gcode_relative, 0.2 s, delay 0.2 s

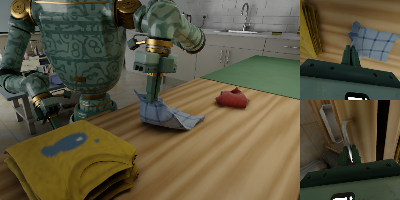R 481 67 704, 42 58 -70, 40 57 72, 12. L 533 388 881, 12 -10 -99, -74 66 -15, 3. Base. Camera 1030 444 1083, -92 -11 -38, -13 99 1

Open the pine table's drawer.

T1 G91 G1 X-19.8 Y-27.8 Z0.1 A0.0 B0.0 C0.0 S0.2
T2 G91 G1 X-28.4 Y25.2 Z-7.9 A-3.3 B-2.9 C0.2 S0.0
M100 (base) 0.2 0.0 0.0
